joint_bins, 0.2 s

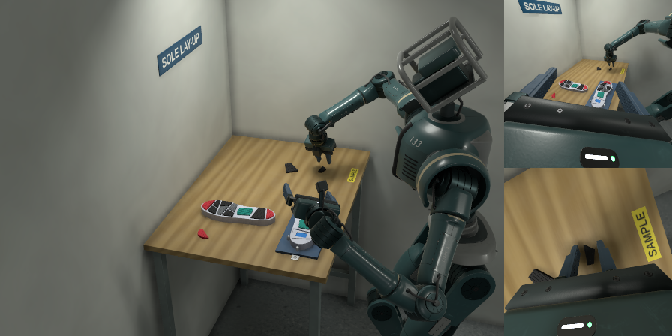R joints 86 81 -111 102 -112 87 142, 332 -527 44, -20 -38 -90, -90 44 2, 33. L joints 23 45 5 109 -55 75 -66, 427 207 341, 18 -98 -7, -94 -15 -31, 110. Torso joints 411. Base. Camera 484 1578 1179, 6 -87 -49, -100 -5 -4

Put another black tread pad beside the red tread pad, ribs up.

128 129 128 129 127 128 130 76 128 128 128 128 128 128 128 255 128 128 128 128
